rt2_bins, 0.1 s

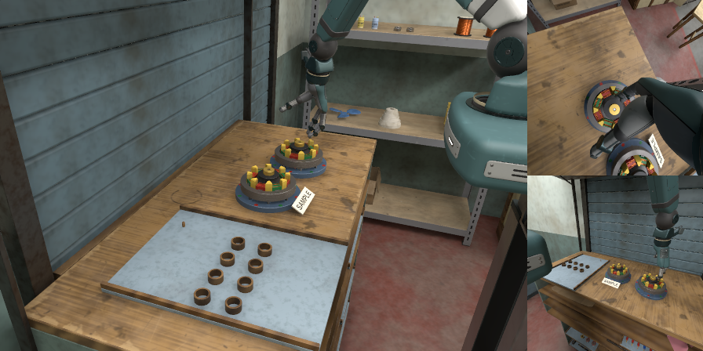R 519 -323 145, 64 15 -75, -68 -33 -65, 96, tips 15 -13 123, 20 103 125, 4 106 125. Base. Camera 271 846 571, 25 -85 -46, -95 -30 3

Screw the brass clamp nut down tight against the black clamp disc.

0 128 129 128 117 128 163 0 128 128 128 128 128 128 128 128 128 128 128 128
